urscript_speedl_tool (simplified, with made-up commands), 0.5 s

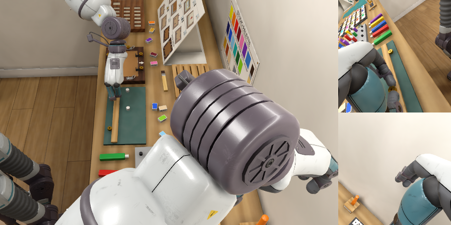R 164 448 232, 0 100 0, 94 0 34, 119, tips 21 -14 152, 30 130 154, 6 130 155. L -172 951 883, 0 100 -2, -8 2 100, 2, tips 24 -41 133, 27 -72 135, 9 -55 81. Base. Camera 988, 3 76 64, 100 -4 0

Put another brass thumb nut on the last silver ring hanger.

right: speedl(in_tool([0.000, 0.000, 0.000, 0.00, 0.00, 0.00]), a=5)
right: rq_move(0)
right: set_thumb([0.000, 0.000, 0.000])
right: set_index([0.000, 0.000, 0.000])
right: set_middle([0.000, 0.000, 0.000])
left: speedl(in_tool([-0.083, 0.165, -0.037, 0.00, 0.00, -0.05]), a=5)
left: rq_move(255)
left: set_thumb([0.000, 0.000, 0.000])
left: set_index([0.000, 0.000, 0.000])
left: set_middle([0.000, 0.000, 0.000])
set_base([0.000, 0.000, 0.000])
